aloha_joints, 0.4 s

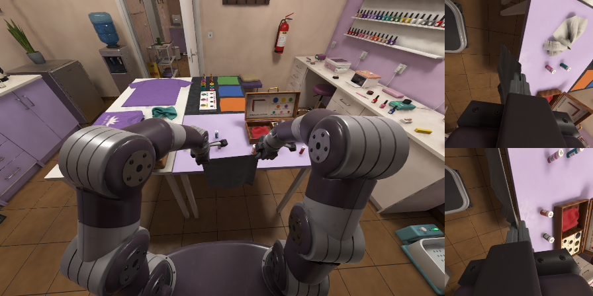R joints 7 13 0 118 21 30 -116, 472 -202 993, 37 14 -92, 93 0 37, 6. L joints -22 10 12 107 -10 29 120, 467 41 987, 37 -6 -93, 93 1 37, 2. Torso joints 627. Base. Camera 23 -6 1506, 70 -4 -71, -6 -100 0
[-0.392, 0.177, 0.208, 1.876, -0.168, 0.515, 2.087, 0.02, 0.130, 0.228, 0.002, 2.060, 0.371, 0.522, -2.022, 0.06, 0.627, 0.000, 0.000, 0.000]

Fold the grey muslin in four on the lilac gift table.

[-0.382, 0.263, 0.192, 1.777, -0.140, 0.531, 2.047, 0.00, 0.152, 0.296, -0.002, 1.972, 0.385, 0.533, -2.051, 0.00, 0.627, 0.000, 0.000, 0.000]
